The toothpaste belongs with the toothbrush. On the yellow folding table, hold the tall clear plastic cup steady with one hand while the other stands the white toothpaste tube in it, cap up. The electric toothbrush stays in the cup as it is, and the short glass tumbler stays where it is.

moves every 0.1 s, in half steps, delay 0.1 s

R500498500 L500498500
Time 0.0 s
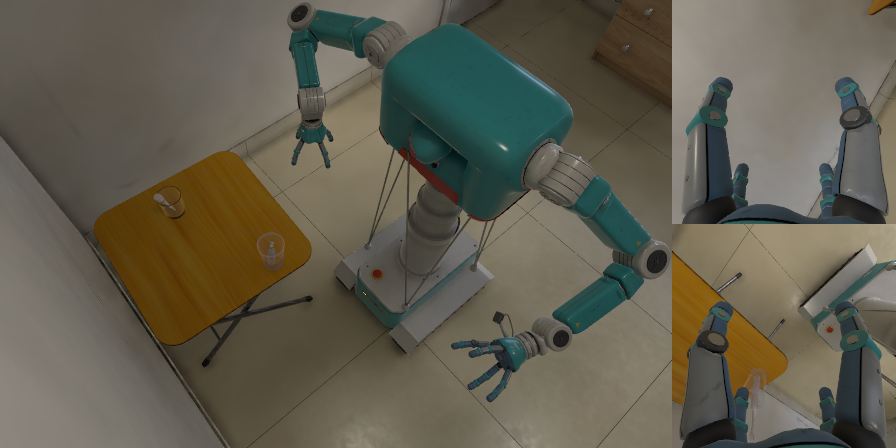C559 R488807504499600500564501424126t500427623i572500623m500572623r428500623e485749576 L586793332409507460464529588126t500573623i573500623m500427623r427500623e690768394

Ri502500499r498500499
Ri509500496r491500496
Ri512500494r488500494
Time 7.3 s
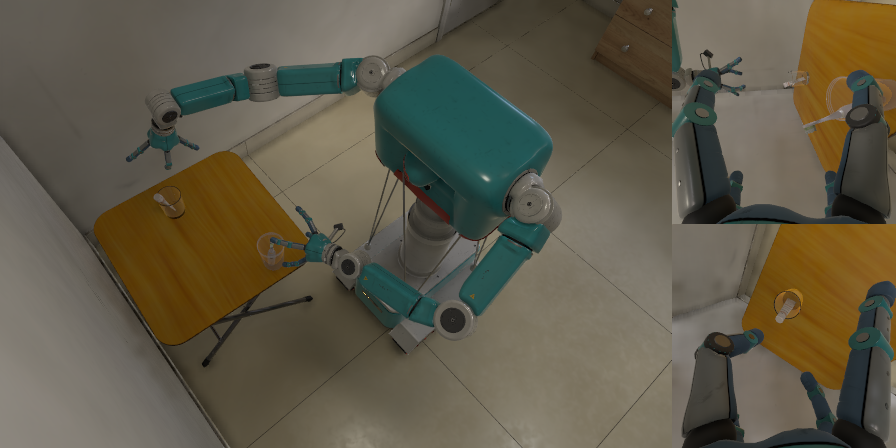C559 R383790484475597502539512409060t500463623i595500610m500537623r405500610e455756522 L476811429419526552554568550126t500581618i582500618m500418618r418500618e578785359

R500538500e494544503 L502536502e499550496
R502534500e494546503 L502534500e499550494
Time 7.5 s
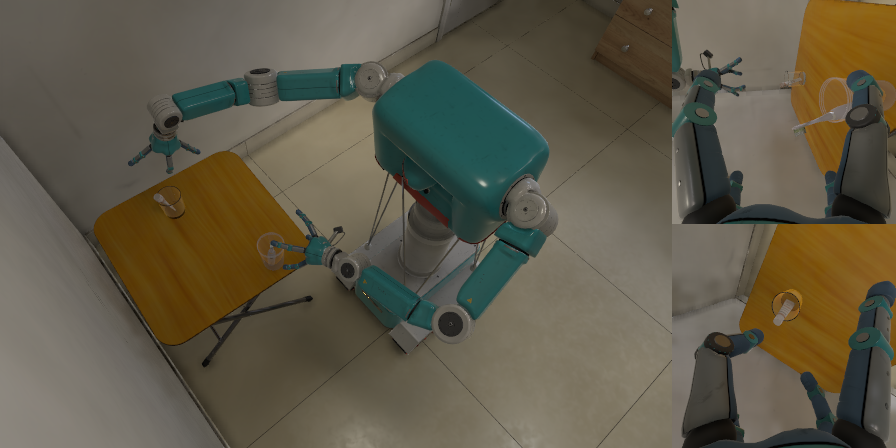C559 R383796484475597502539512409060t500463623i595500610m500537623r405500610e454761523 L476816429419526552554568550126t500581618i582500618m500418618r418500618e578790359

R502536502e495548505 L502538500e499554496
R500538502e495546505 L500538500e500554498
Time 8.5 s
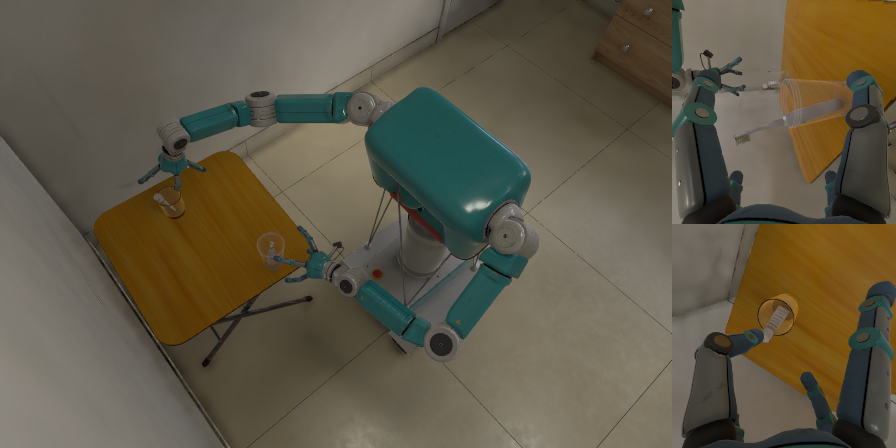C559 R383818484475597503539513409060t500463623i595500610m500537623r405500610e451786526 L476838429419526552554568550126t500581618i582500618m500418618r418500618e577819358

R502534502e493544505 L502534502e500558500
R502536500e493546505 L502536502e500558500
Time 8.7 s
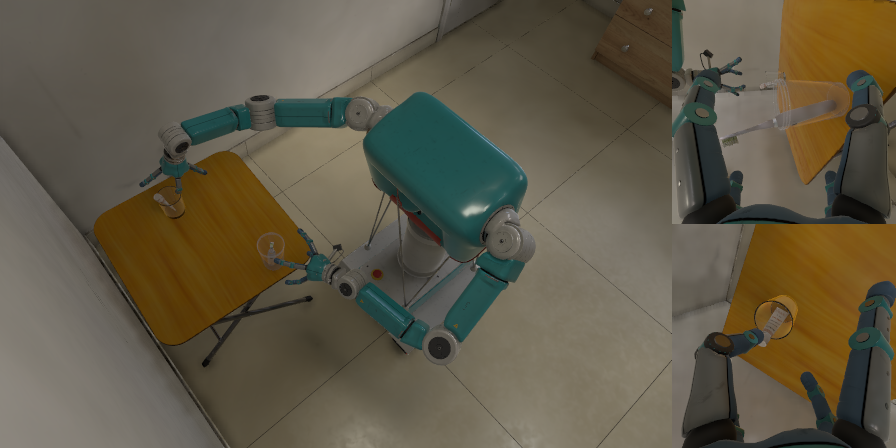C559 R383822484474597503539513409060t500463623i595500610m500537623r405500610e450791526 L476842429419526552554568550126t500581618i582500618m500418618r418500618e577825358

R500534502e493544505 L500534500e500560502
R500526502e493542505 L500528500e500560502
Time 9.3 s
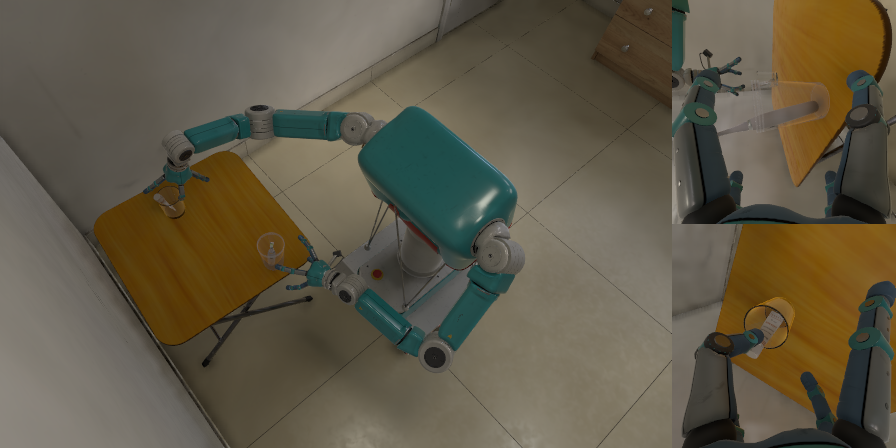C559 R383830484474597502539512409060t500463623i595500610m500537623r405500610e448803528 L476850429419526552554568550126t500581618i582500618m500418618r418500618e577842358

R500498502
hold
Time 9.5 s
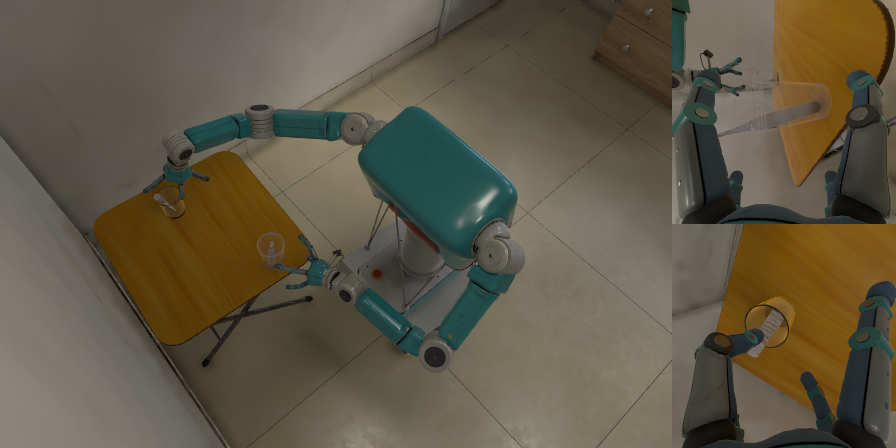C559 R383829484474597502539512409060t500463623i595500610m500537623r405500610e448803528 L476850429419526552554568550126t500581618i582500618m500418618r418500618e578843358

hold
R490498497t500504500i502500498m500497500r498500498 L492502501498502500500
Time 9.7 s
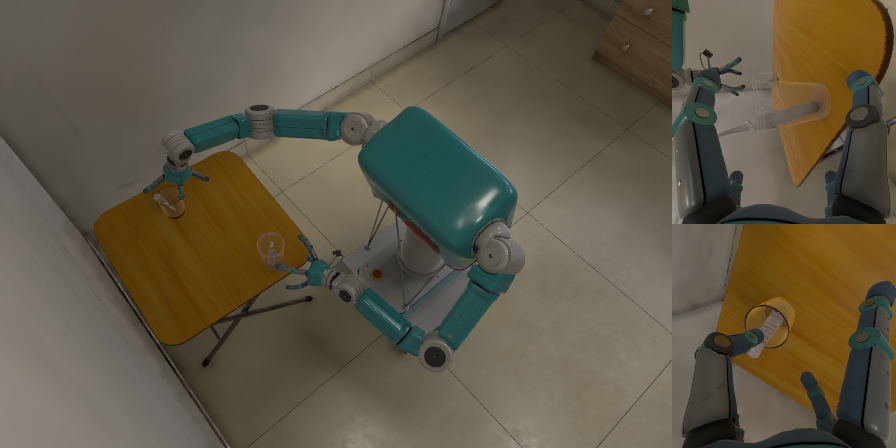C559 R383829484474597502539512409060t500463623i595500610m500537623r405500610e448803528 L476850429419526552554568550126t500581618i582500618m500418618r418500618e578843358

R475496495t500505500m500495500 L480504501498506500500
R465496494t500505500 L472506506500512502500
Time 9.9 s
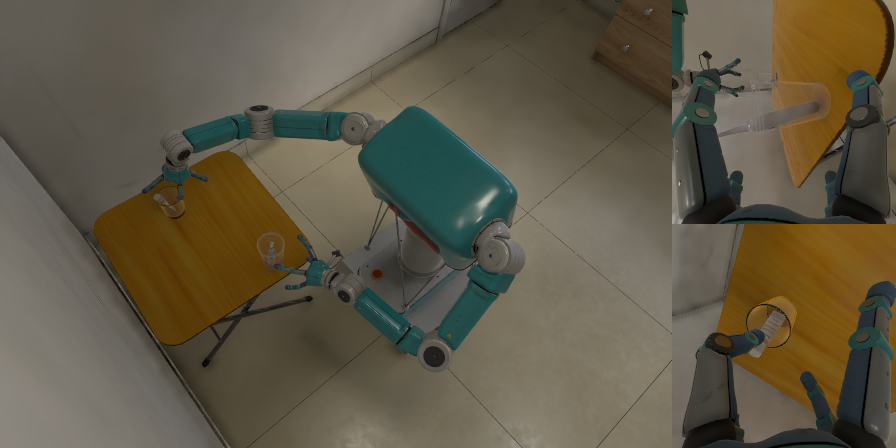C559 R381829484474597502538512408057t500465623i595500610m500535623r405500610e448802527 L475851429419526553554568549126t500581618i582500618m500418618r418500618e577842358

R461496493500500502500t500505500m500495500 L471508510500514502500
R459498493t500505500i502500498m500495500r498500498 L472508514500514500500
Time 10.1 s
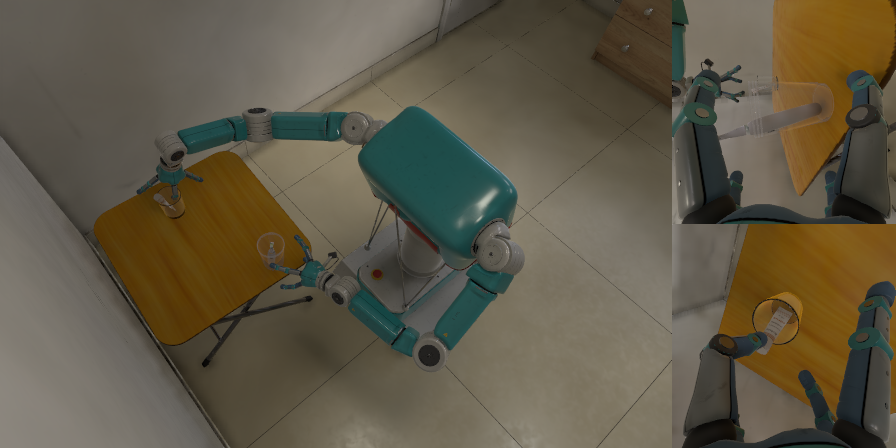C559 R377829483474597502538512408051t500468623i594500610m500532623r406500610e447801523 L472852430422525557556569546126t500581618i582500618m500418618r418500618e573838357

R459502493t500503499m500497499 L472506518500514500500
R465512496t500506498i499500500m500491498r501500500 L473506522500510500500
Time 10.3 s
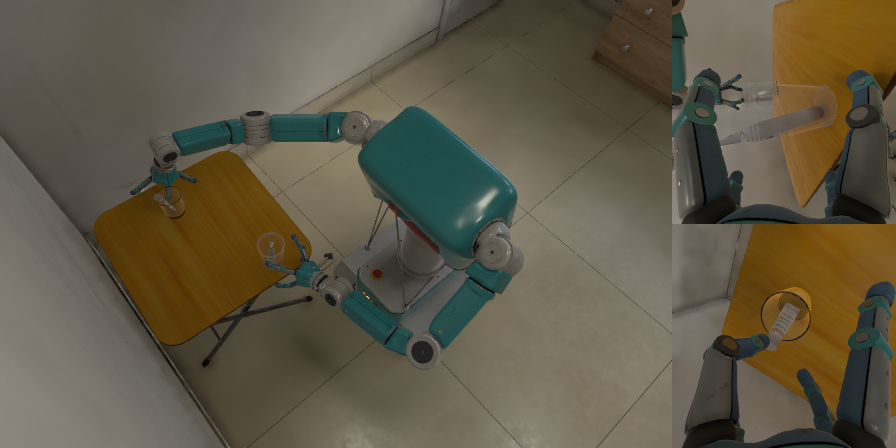C559 R373829483474597502539512409046t500471623i594500610m500530623r406500610e446799518 L469852431424526560558569544126t500581618i582500618m500418618r418500618e568832356

R473524497t500502500i502500498m500498500r498500498 L475506523
R482534498t500504499i501500499m500495499r499500499 L477508523500502500500
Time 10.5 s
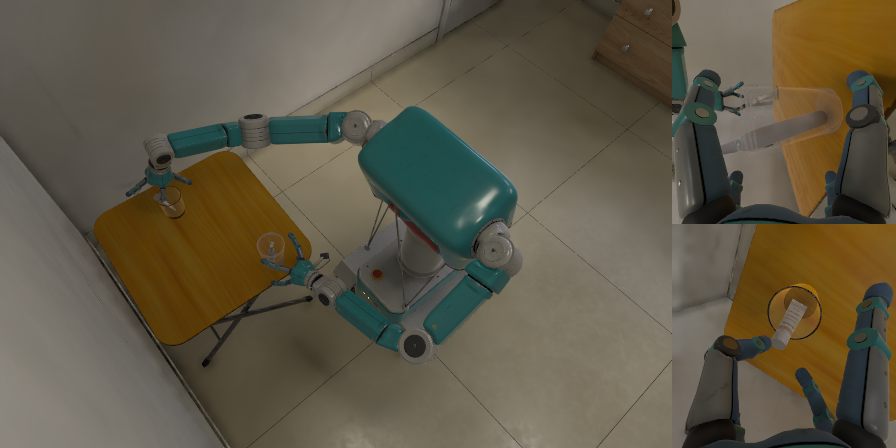C559 R369832482474597502539512409038t500474622i593500612m500526622r407500612e446797513 L465854434427525563560569541126t500581618i582500618m500418618r418500618e562826356

R486536502t500498501m500502501 L477506523
R490532501 L481504521
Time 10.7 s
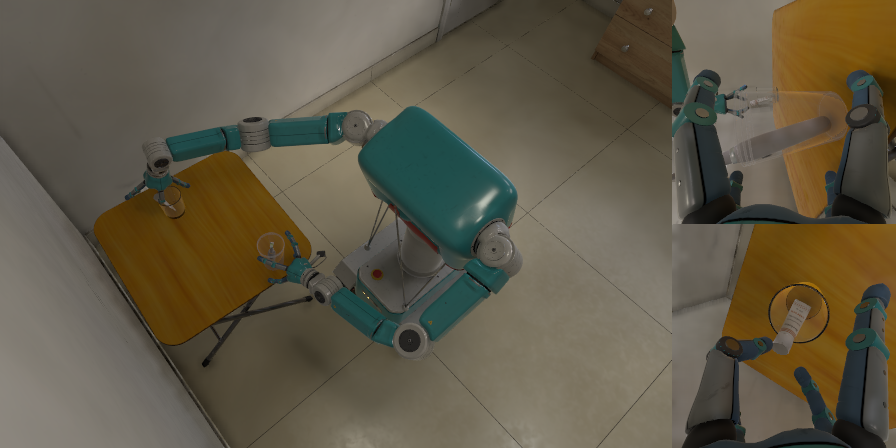C559 R367836482474597502539512409036t500475622i592500612m500525622r408500612e445798511 L463855436427525564560569541126t500581618i582500618m500418618r418500618e559825359

R494524503t500497501m500503501 L484502516
R496516501 L489502511
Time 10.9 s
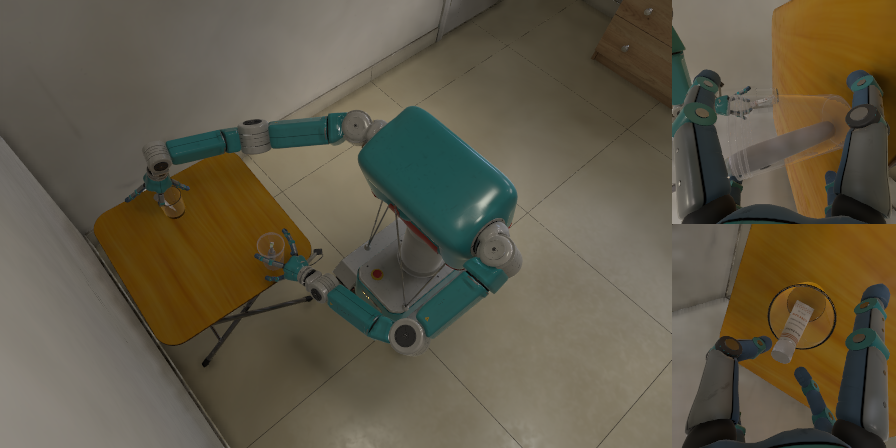C559 R366839482474597502538512408039t500474623i592500612m500526623r408500612e446798509 L461855438427525564560569541126t500581618i582500618m500418618r418500618e556824362

R498512500 L493502509
R500504500 L497500504
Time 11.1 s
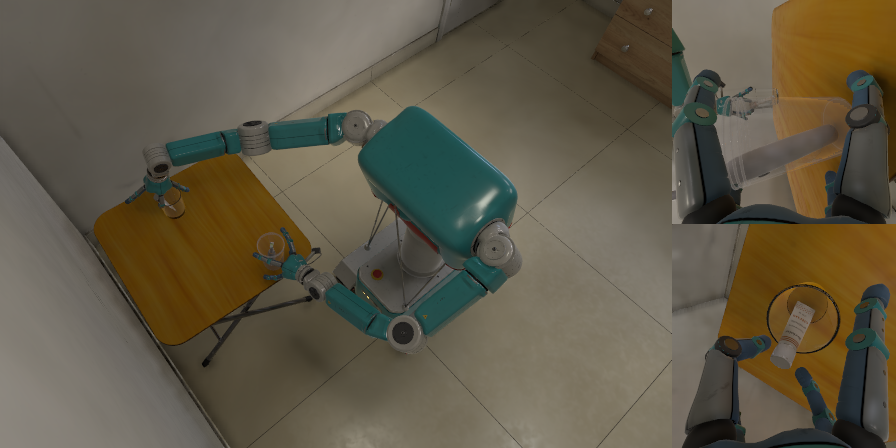C559 R365841482474597502539512408041t500473623i592500612m500527623r408500612e446799508 L459856439427525564560569541126t500581618i582500618m500418618r418500618e555824363

hold
hold
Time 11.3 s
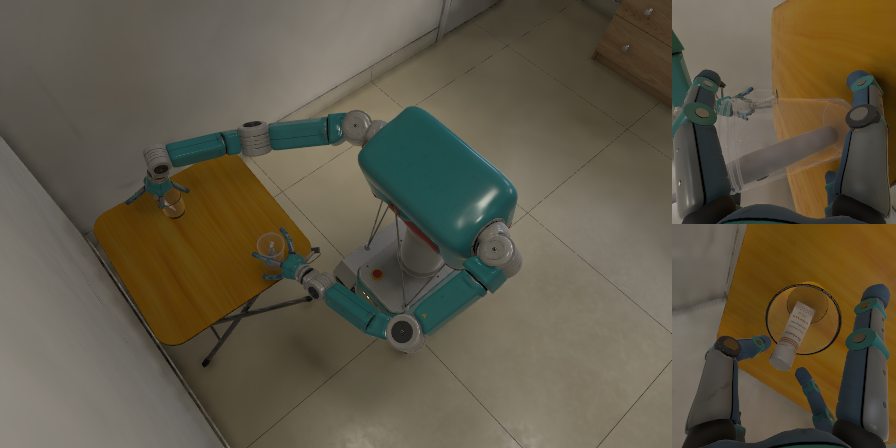C559 R365842482474597502538512408041t500473623i592500612m500527623r408500612e446799508 L459856440427525564560569541126t500581618i582500618m500418618r418500618e554824364

hold
R500498502500498500500
R500496502t500508500i504500496m500492500r496500496 L500498500t500495503i495500503m500505503r505500503
R500494500t500512500m500489500 L500500500
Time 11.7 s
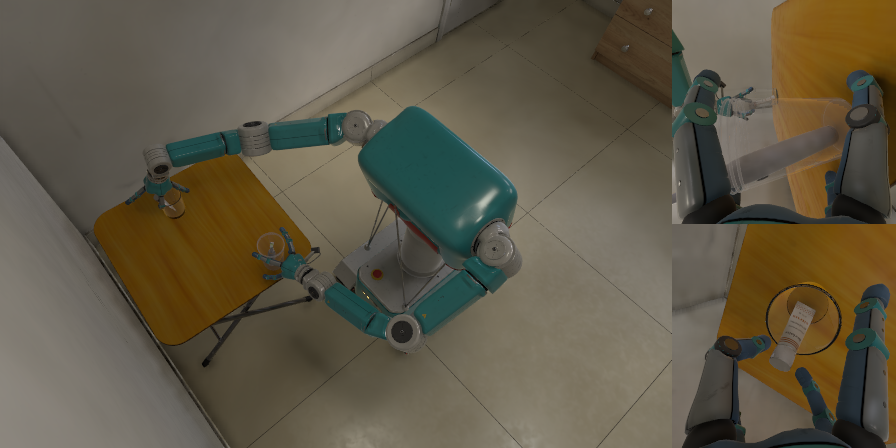C559 R365842482474597502539512409041t500473623i592500612m500527623r408500612e446799508 L459856440427525564560569541126t500581618i582500618m500418618r418500618e554824364

Rt500511500m500488500 L502500502i495500503m500505503r505500503
R500496500t500504498i503500497m500494498r497500497 L502502502t500497502i496500503m500504503r504500503
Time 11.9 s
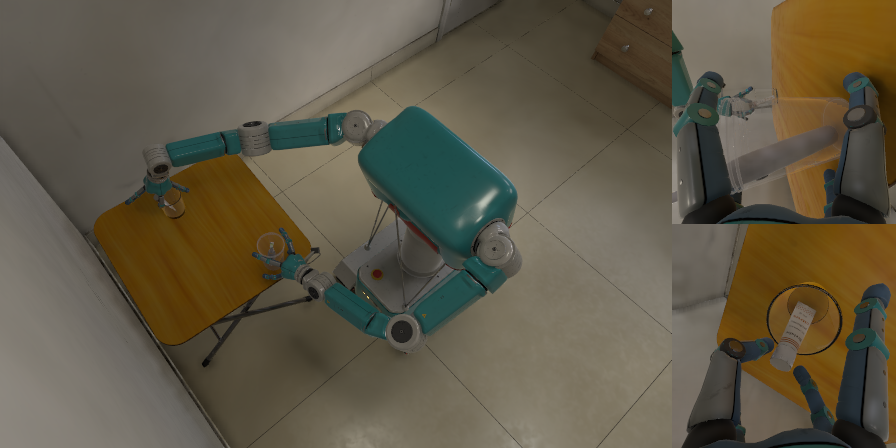C559 R365842482474597501539512409030t500479623i593500612m500522623r407500612e446799508 L459856440427525564560569541126t500578620i579500619m500421619r421500619e554824364

Rt500503500i504500497m500497500r496500497 L500504502i496500503m500504503r504500503
Rt500503499m500496499 L500504500t500497501i495500502m500505502r505500502
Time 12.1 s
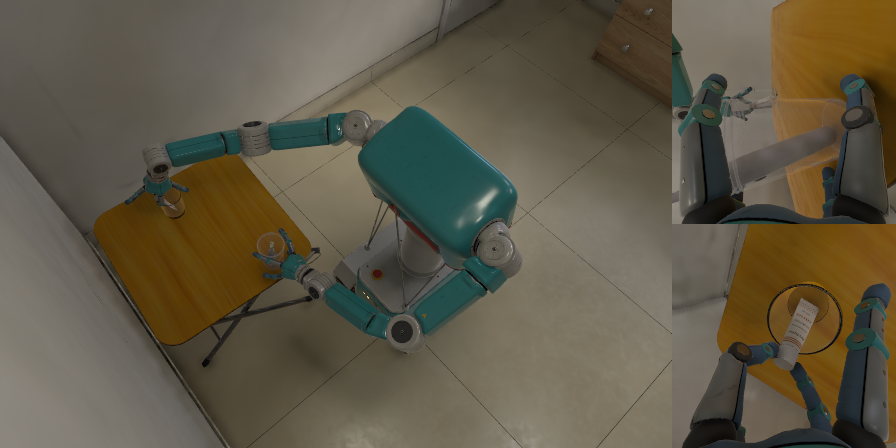C559 R365842482474597501539512409021t500483623i592500612m500517623r408500612e446799507 L459857440427525564560569541126t500576621i577500621m500423621r423500621e554824364

Rt500507498i501500499m500492497r499500499 L502502500t500497501i492500501m500508501r508500501
Ri497500502m500491496r503500502 L502502500t500497501
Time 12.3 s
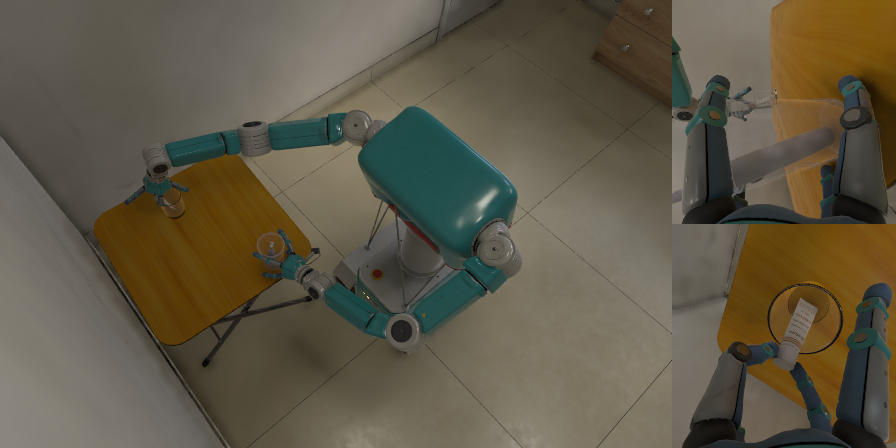C559 R365841482474597501539512409021t500483623i593500611m500518623r407500611e446799507 L459857440427525564560569541126t500575622i575500622m500425622r425500622e554824364

Ri495500504m500491496r505500504 Lt500497501i495500500m500505500r505500500
Lt500497500i495500500m500505500r505500500
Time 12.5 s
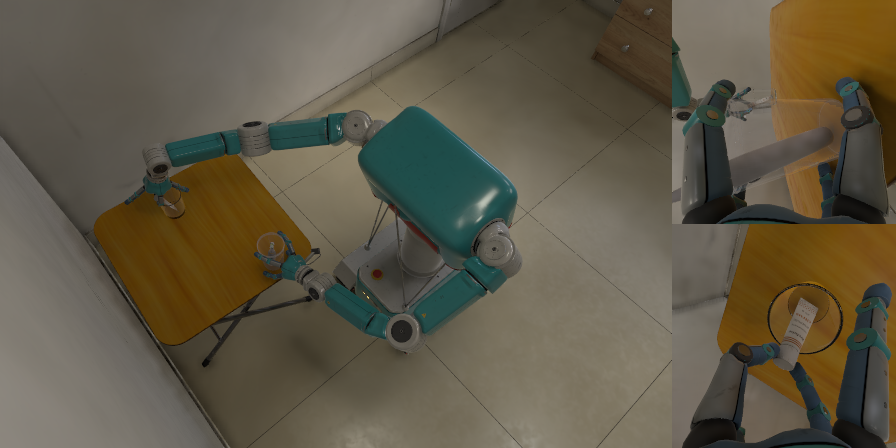C559 R365841482474597501539512409019t500485623i592500613m500517623r408500613e446799507 L459858440427525564560569541126t500573623i569500623m500431623r431500623e554824364

Ri499500501r501500501 Lt500495500i495500500m500505500r505500500
Ri499500500r501500500 Lt500495500i500500501m500505500r505500500
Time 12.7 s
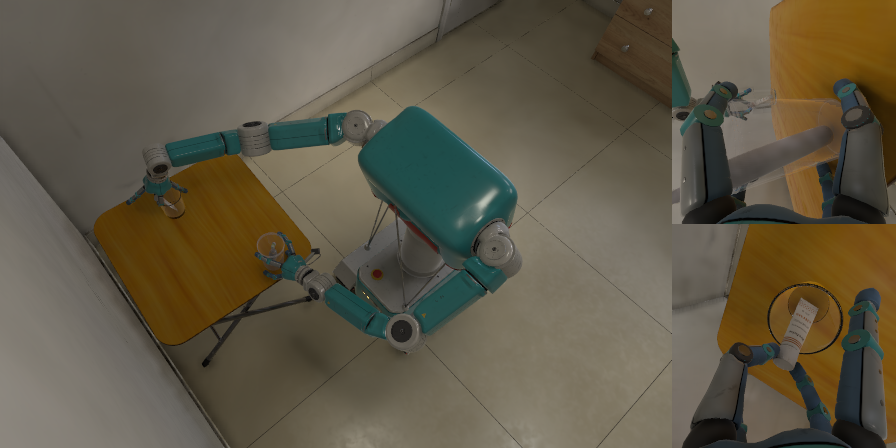C559 R365842482474597501539512409018t500485623i588500616m500517623r412500616e446799507 L459858440427525564560569541123t500570623i567500623m500434623r434500623e554824365

Lt500495500i501500500m500499500r505500500
Lt500496500r505500500
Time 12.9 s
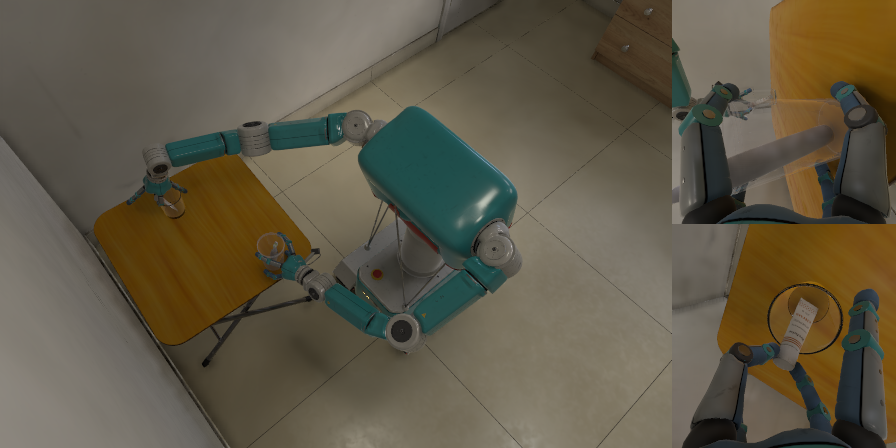C559 R365842482474597501539512409018t500485623i587500616m500517623r413500616e446799507 L459858440427525564560569541119t500568623i566500623m500435623r437500623e554824365

Ri496500502r504500502 Lt500496500r505500500
R502494502i494500503r506500503 Lt500496500r505500500
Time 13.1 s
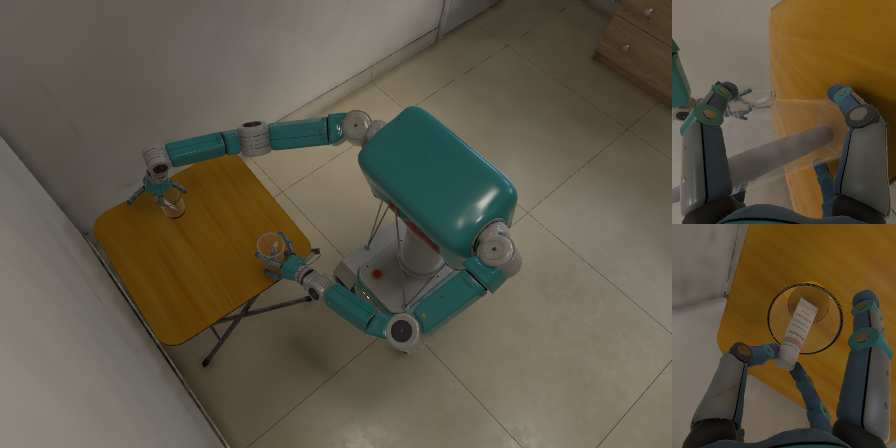C559 R365842482474597501539512409018t500485623i586500616m500517623r414500616e446799507 L459858440427525564560569541116t500565623i567500623m500435623r440500623e554824365

Lt500497500r505500500
Ri496500502r504500502 Lt500497500r505500500
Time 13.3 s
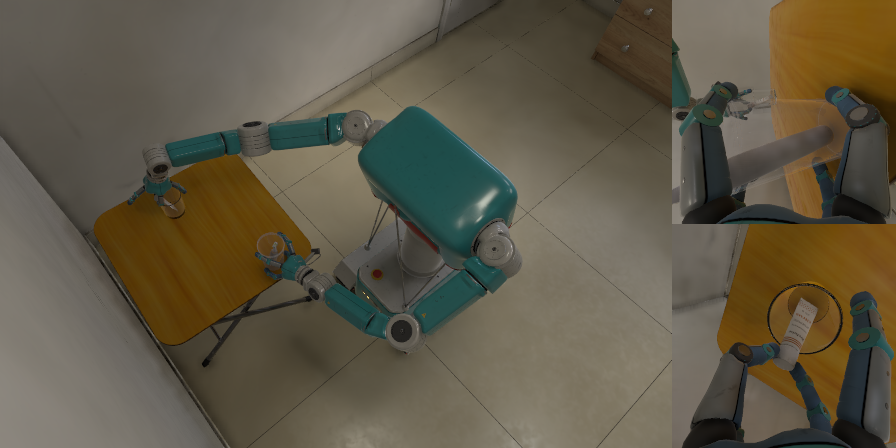C559 R365841482474597501539512409018t500485623i583500618m500517623r417500618e446799507 L459858440427525564560569541114t500561623i567500623m500434623r443500623e554824365

Lr505500500
Lt500498500r501500500
Lt500498500r499500500
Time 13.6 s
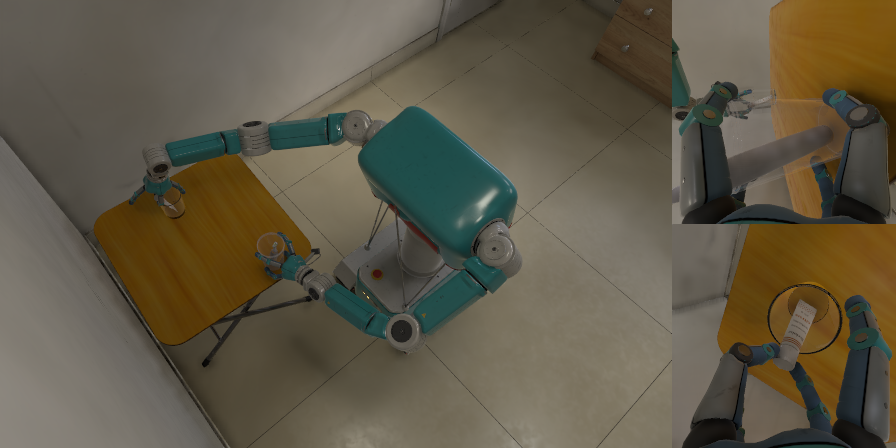C559 R365841482474597501539512409018t500485623i580500619m500517623r420500619e446799508 L459858440427525564560569541112t500559623i567500623m500434623r446500623e554824365

hold
Lt500501500i496500501m500504501r504500500
Rt500507497m500489495 Lt500498501i490500502m500510502r510500500
R504492503497500504500t500509496i498500501m500487494r502500501 Lt500496501i488500502m500511502r511500500
R509484505495500509500i497500502m500486493r503500502
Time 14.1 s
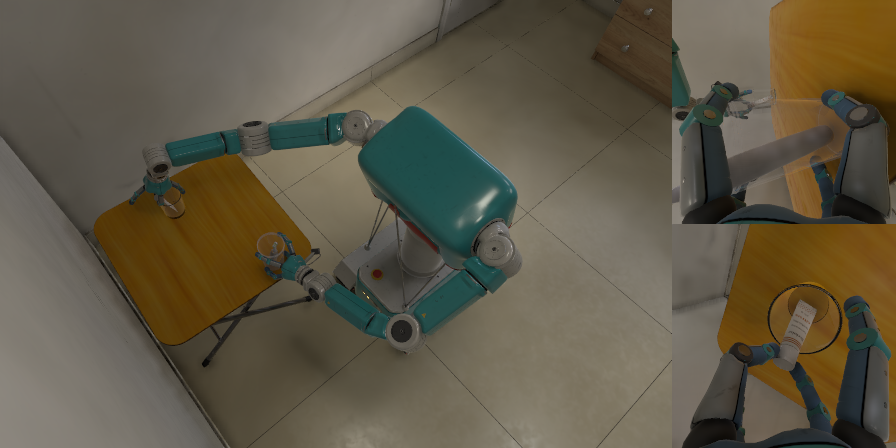C559 R365841482474597501539512409018t500485623i580500620m500517623r420500620e446799508 L459858440427525564560569541108t500558623i566500623m500436623r447500623e554824365

R517476510492500513500i497500502r503500502 Li490500502
R522468511488498520500
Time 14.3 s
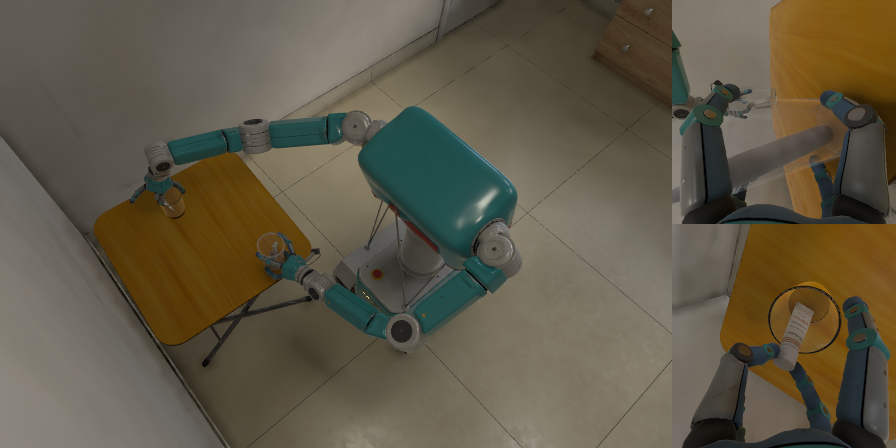C559 R366840483471596500539512409018t500485623i578500620m500516623r422500620e446801512 L459858440427526564560569541105t500556624i565500623m500438624r448500623e554824364

R528460516485498524500 L500498502
R532452516482498529500
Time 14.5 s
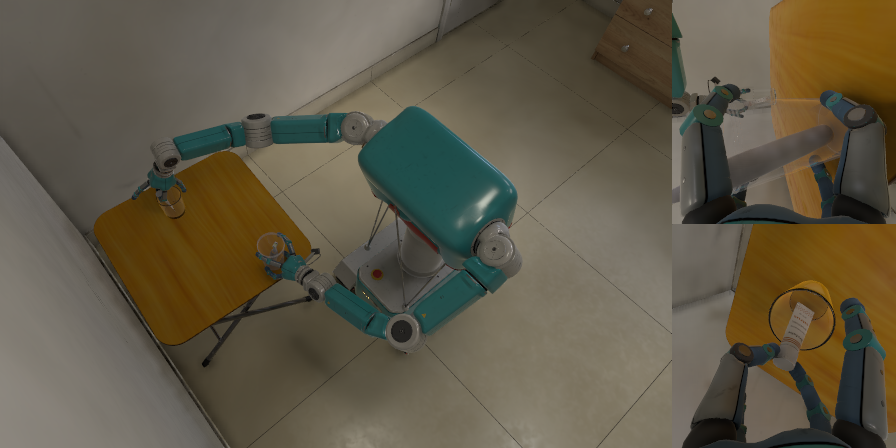C559 R368837484464593496539511408018t500485623i577500621m500516623r423500621e447804522 L459858440427526564560569541105t500556624i565500623m500438624r448500623e554824364

R532448516480496531500
R533448518482494531500
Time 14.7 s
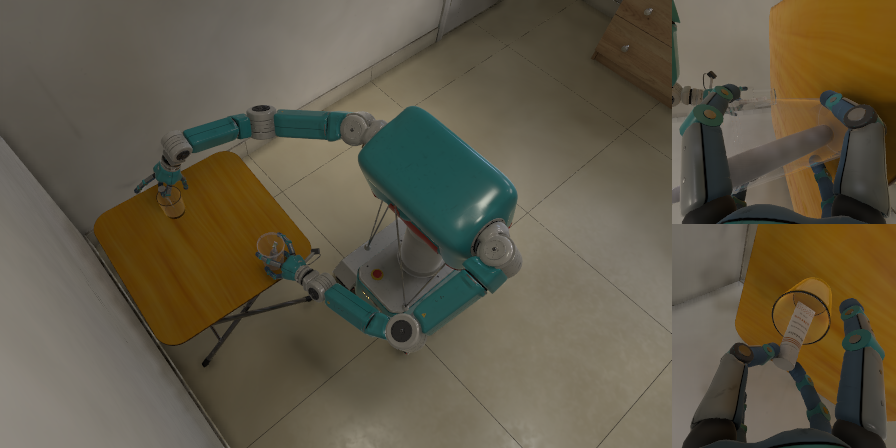C559 R370833485457590492538510408018t500485623i576500622m500516623r424500622e450806533 L459858440427526564560569541105t500556624i565500623m500438624r448500623e554824365

R534444516484490528500
R538442513485488524500
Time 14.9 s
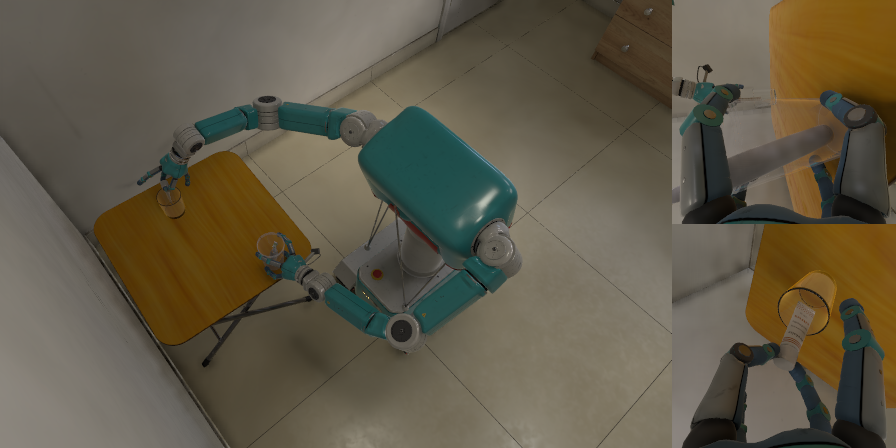C559 R374826487445582483539508408018t500485623i576500622m500516623r424500622e454806543 L459858440427526564560569541105t500556624i565500623m500438624r448500623e554824365

R550442499490486513500
R566448483496482501500 Lt500498500
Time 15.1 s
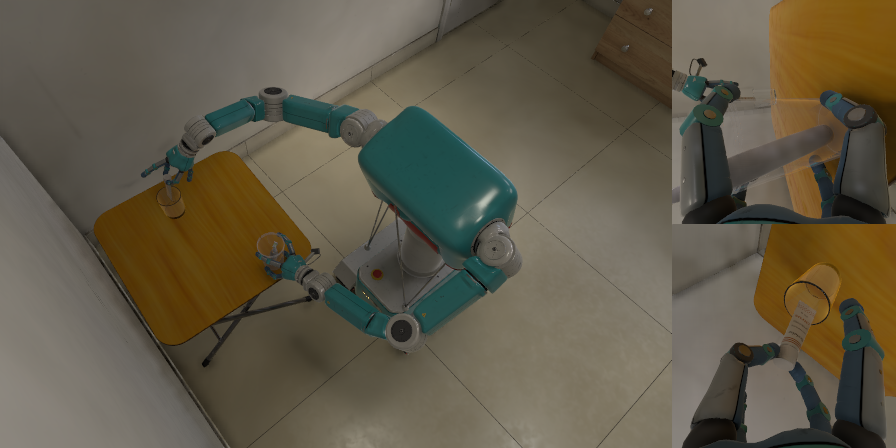C559 R378820488438575476542506410018t500485623i576500622m500516623r424500622e458805550 L459858440427526564560569541105t500556624i565500623m500438624r448500623e554824365

R576462468501480494500
R581478457503480494500
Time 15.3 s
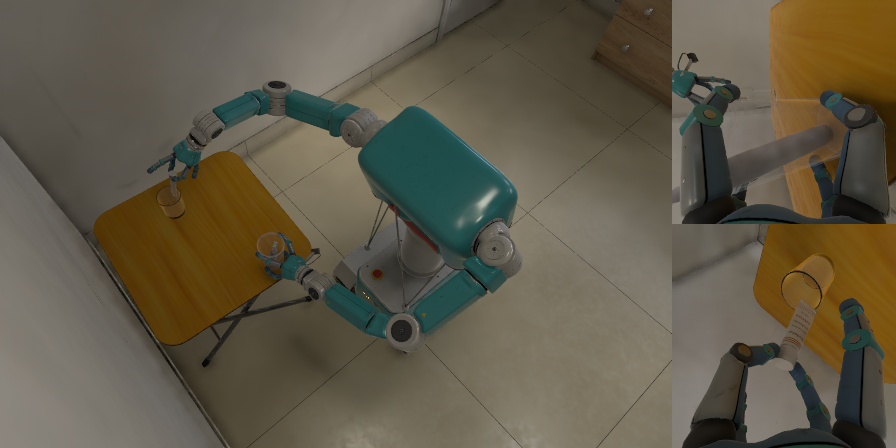C559 R385814486439574471548505412018t500485623i576500622m500516623r424500622e459802554 L459858440427526564560569541105t500556624i565500623m500438624r448500623e554824365

R583486453505478493500
R583488453505476491500
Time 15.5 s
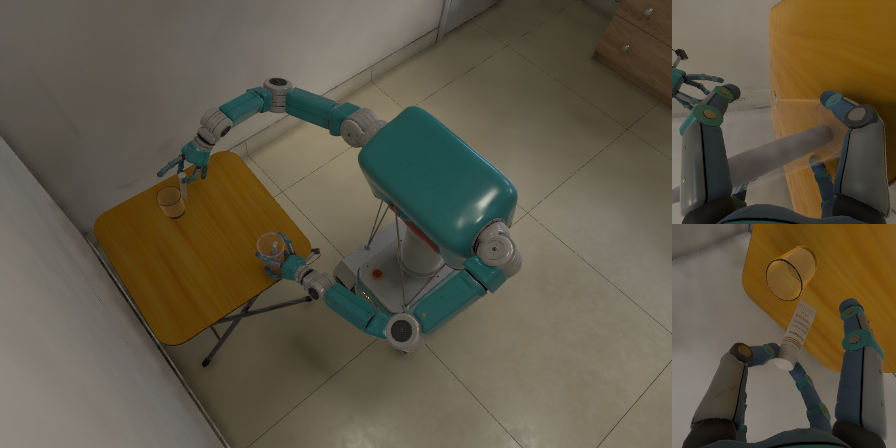C559 R394812482443575468554505416018t500485623i576500622m500516623r424500622e460801555 L459858440427526564560569541105t500556624i565500623m500438624r448500623e554824365

R583488453503476492500e492500489
R582488451503476492500
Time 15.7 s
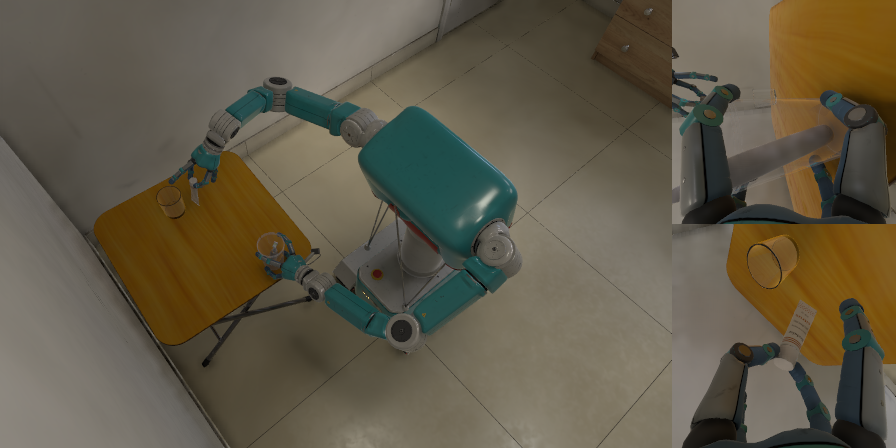C559 R400812478446577466560506420018t500485623i576500622m500516623r424500622e459800555 L459858440427526564560569541105t500556624i565500623m500438624r448500623e554824365

R582490451503474492500
R583488453505474493500
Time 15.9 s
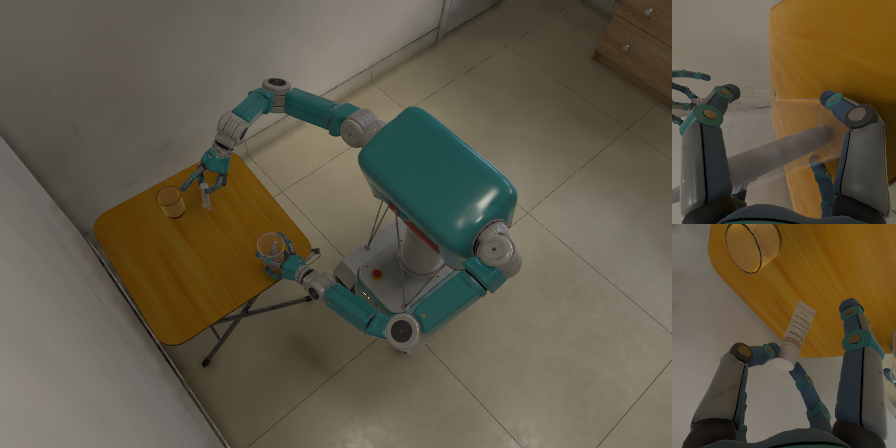C559 R412811471453580461568505427018t500485623i576500622m500516623r424500622e458800553 L459858440427526564560569541105t500556624i565500623m500438624r448500623e554825364

R583490453505476493500
R582490451503476492500 L502498500500500500500
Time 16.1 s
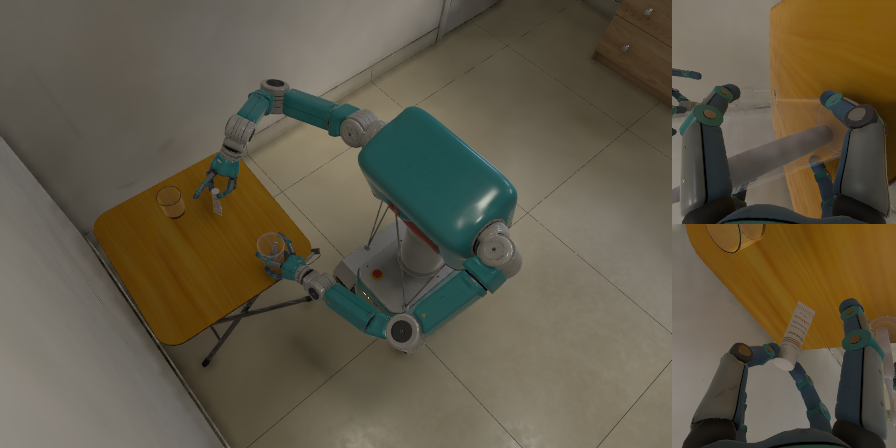C559 R421810466459582459575504434018t500485623i576500622m500516623r424500622e457799551 L459858440427526564560569541105t500556624i565500623m500438624r448500623e554825364

R582490451503478492500
R584490451503480494500
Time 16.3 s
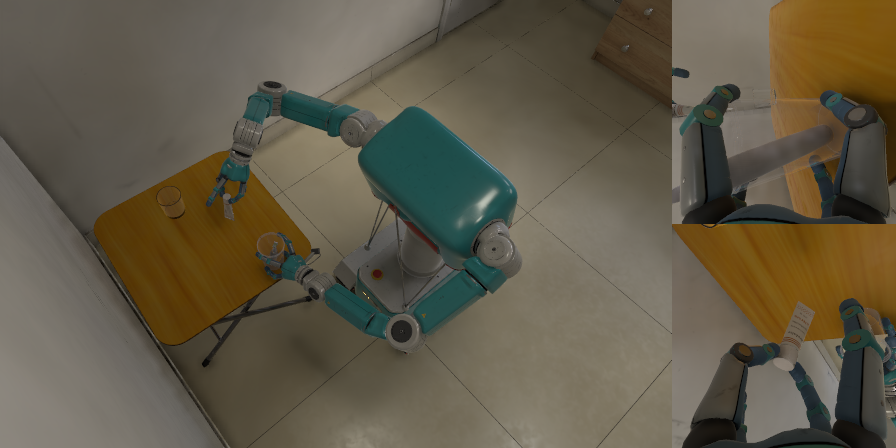C559 R430809461465583457581503441018t500485623i576500622m500516623r424500622e455799548 L459858440427526564560569541105t500556624i565500623m500438624r448500623e554824364

R584488451503482494500
R580490451501482494500
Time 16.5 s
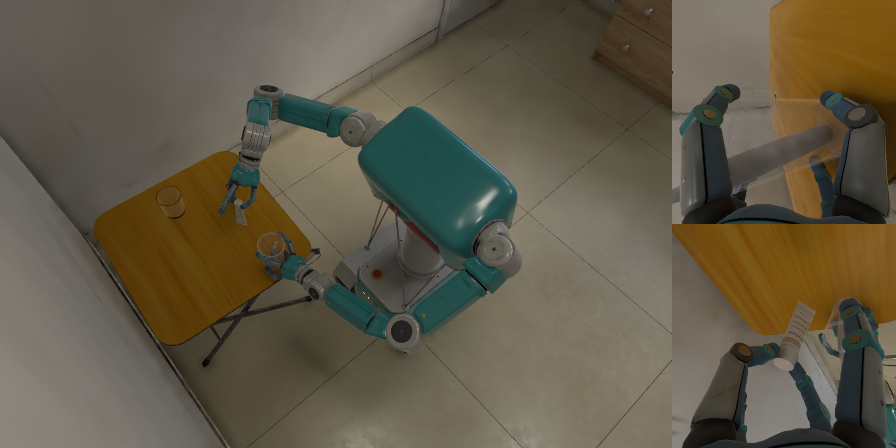C559 R439809456470585456585502447018t500485623i576500622m500516623r424500622e453798543 L459858440427526564560569541105t500556624i565500623m500438624r448500623e554825364

R571494458501486496500
R558498468502492498500
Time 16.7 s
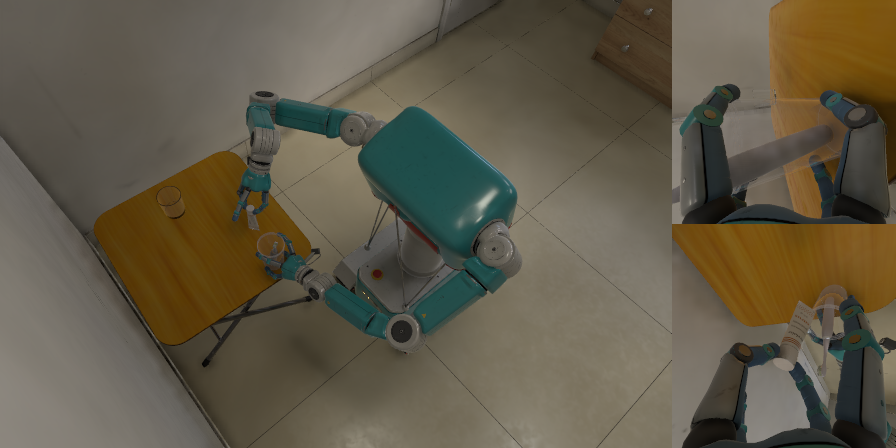C559 R448808450475586455588501453018t500485623i576500622m500516623r424500622e450798536 L459858440427526564560569541105t500556624i565500623m500438624r448500623e554825364

R541504476t500509495i499500500m500487494r501500500
R526508484500498500500
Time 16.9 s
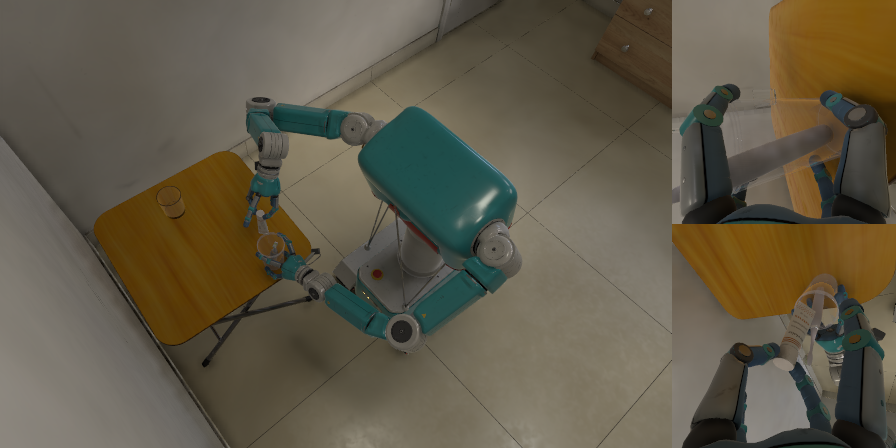C559 R454808447477586455590500456018t500485623i576500622m500516623r424500622e448799531 L459858440427526564560569541105t500556624i565500623m500438624r448500623e554825364

R513506494 L500498502
R504500499
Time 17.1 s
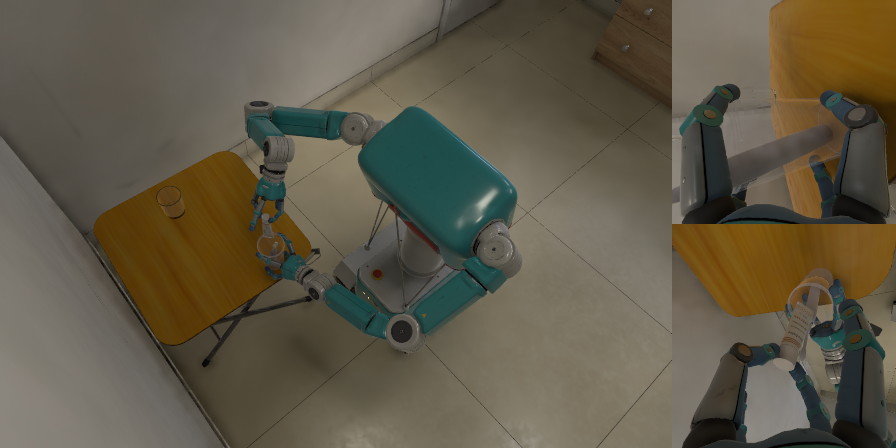C559 R457809445478586455590500456017t500485623i575500622m500516623r425500622e448799528 L459858440427526564560569541105t500556624i565500623m500438624r448500623e554825364

hold
hold
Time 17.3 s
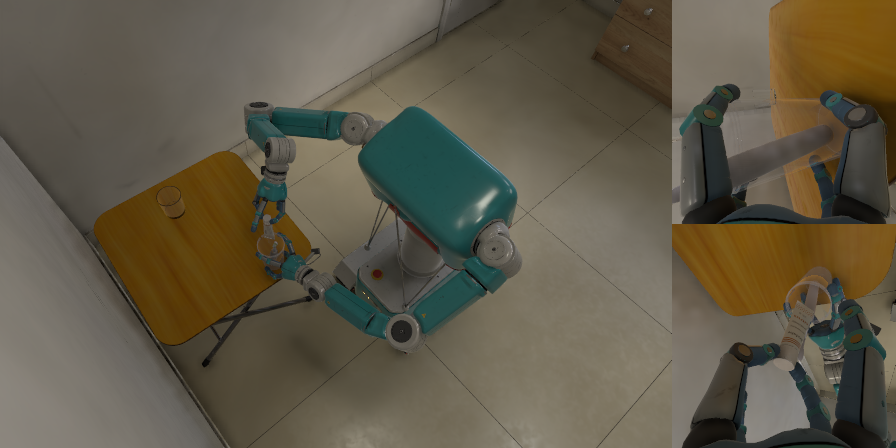C559 R458810445478586455590500456017t500485623i575500622m500516623r425500622e448799528 L459858440427526564560569541105t500556624i565500623m500438624r448500623e554825364

R500504500500494498500
R500512498502486498500
